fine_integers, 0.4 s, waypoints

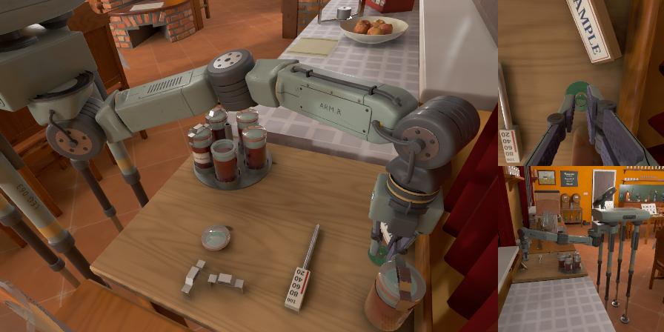R 879 5 55, 0 0 -100, 100 0 0, 15. Base. Camera 802 -331 504, -34 67 -66, 91 40 -7
87871,468,5517,-22200,-22209,-57,1460,0,0,0

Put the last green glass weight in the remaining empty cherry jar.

77175,3777,14798,-23824,-20536,39,910,1,5,1
